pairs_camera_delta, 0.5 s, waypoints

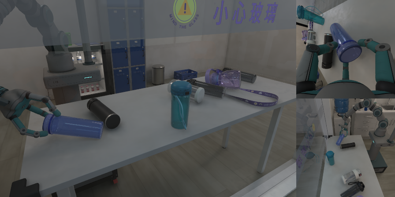R -371 85 697, 83 51 25, -56 77 31, 74, tips 0 -38 179, 46 26 180, -43 26 180. Camera 434, -2 -92 -40

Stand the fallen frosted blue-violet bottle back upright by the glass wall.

position x=+77 y=-81 z=-33 rotation rx=-0.9 ry=-13.9 rz=+31.9 grip=-15 thumb thumb_x=+0 thumb_y=+2 thumb_z=+0 index index_x=-7 index_y=-3 index_z=-1 middle middle_x=+6 middle_y=-3 middle_z=-1
